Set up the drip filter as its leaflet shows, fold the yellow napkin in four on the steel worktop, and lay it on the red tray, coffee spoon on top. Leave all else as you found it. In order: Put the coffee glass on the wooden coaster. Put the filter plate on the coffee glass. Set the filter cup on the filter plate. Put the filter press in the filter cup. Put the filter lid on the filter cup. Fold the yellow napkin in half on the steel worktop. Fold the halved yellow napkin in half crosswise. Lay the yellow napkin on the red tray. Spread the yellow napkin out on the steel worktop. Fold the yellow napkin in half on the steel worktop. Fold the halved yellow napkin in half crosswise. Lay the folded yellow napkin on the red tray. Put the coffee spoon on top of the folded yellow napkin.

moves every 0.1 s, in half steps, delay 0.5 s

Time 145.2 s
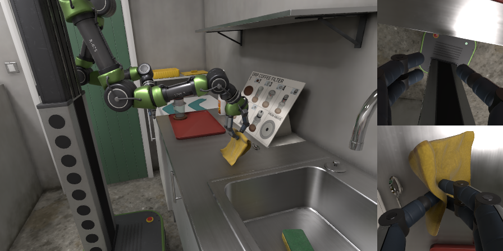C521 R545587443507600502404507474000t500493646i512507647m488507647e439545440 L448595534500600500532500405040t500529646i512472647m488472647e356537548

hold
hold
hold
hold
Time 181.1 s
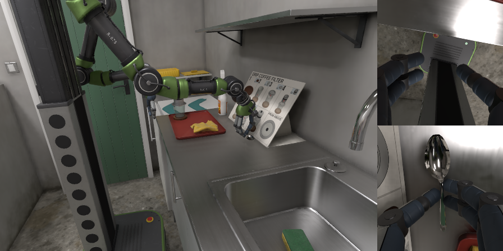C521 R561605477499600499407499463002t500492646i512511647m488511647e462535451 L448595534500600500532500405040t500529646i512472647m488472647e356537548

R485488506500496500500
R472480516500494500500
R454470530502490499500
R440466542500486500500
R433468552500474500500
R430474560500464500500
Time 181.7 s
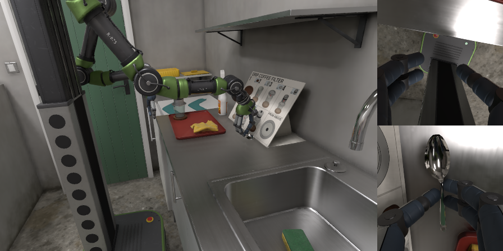C521 R561604477499600499407499462002t500492646i512511647m488511647e462535451 L448595534500600500532500405040t500529646i512472647m488472647e356537548

R430484566500456500500
R430492572500454500500
R431496574500452500500
R430498577500452500500t500505499i500494498
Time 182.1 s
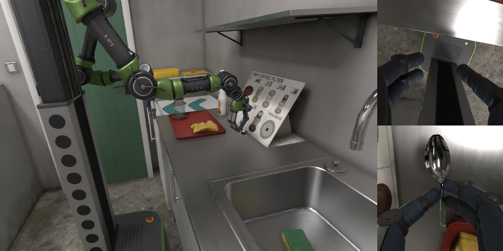C521 R552599484499600500411499455002t500492646i512511647m488511647e454539452 L448595534500600500532500405040t500529646i512472647m488472647e356537548

R430498577503452501500
R430498577503452501500
R431498574501452502500
R431498574500452500500
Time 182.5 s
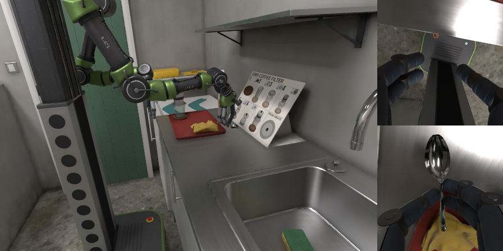C521 R543597493500600499422499437002t500492646i512511647m488511647e449541452 L448595534500600500532500405040t500529646i512472647m488472647e356537548

R434500571500454500500
R439506567502456499500
R452520552503466501500
R466536534
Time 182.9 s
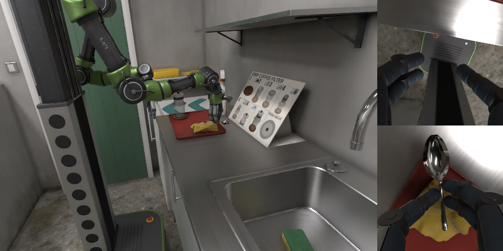C521 R531597506500600499443499418002t500492647i512510647m488511647e444542454 L448595534500600500532500405040t500529646i512472647m488472647e356537548

R482542518501490502500
R492542508
R496538502
R497532499
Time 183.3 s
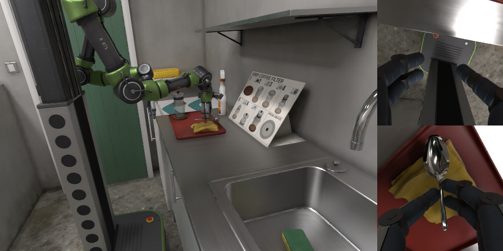C521 R520598519500600499468499405002t500492647i512510647m488511647e441543456 L448595534500600500532500405040t500529646i512472647m488472647e356537548

R497520499
R497510499
hold
hold
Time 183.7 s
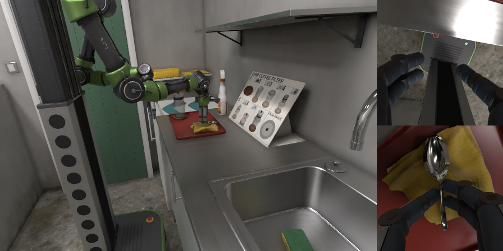C521 R518605521499600499472499404002t500492647i512510647m488511647e442542457 L448595534500600500532500405040t500529646i512472647m488472647e356537548

Rt500506497i500496498m500495499
hold
Rt500504498i500498499m500497499
Rt500496499i500503499m500502499
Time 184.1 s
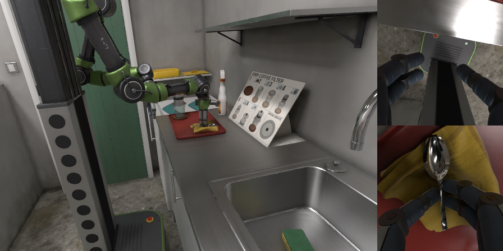C521 R518608521500600500472499404002t500492647i512510647m488511647e442542457 L448595534500600500532500405040t500529646i512472647m488472647e356537548

Rt500488499i500509499m500509499
Rt500486500i500510500m500511500
Rt500488500i500509500
Rm500505500
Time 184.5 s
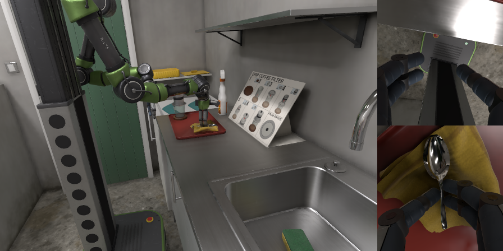C521 R518608521500600500472499404002t500492646i512511647m488511647e442542457 L448595534500600500532500405040t500529646i512472647m488472647e356537548

Ri500502500
hold
R499488498
R499472498
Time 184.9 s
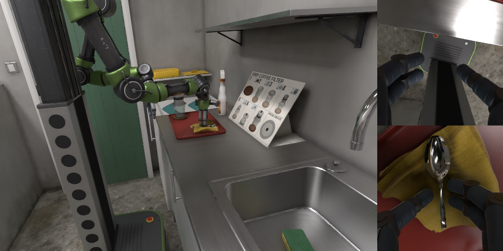C521 R518608521500600500472499404021t500481646i512519647m488519647e442542457 L448595534500600500532500405040t500529646i512472647m488472647e356537548

R498448496
R496422495499502498500
R490404480500504500500
R482398456500506500500
R471412425500508500500
